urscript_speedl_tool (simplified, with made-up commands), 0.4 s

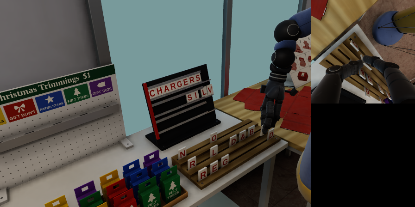R 397 539 856, -20 97 -13, -14 -16 -98, 22, tips 0 -9 175, 15 8 176, -15 62 178. Camera 627, -4 43 90, 100 9 0

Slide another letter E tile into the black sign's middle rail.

speedl(in_tool([-0.099, -0.118, -0.136, -0.19, 0.03, 0.09]), a=5)
rq_move(243)
set_thumb([0.000, 0.000, 0.000])
set_index([0.000, 0.000, 0.000])
set_middle([0.000, 0.000, 0.000])
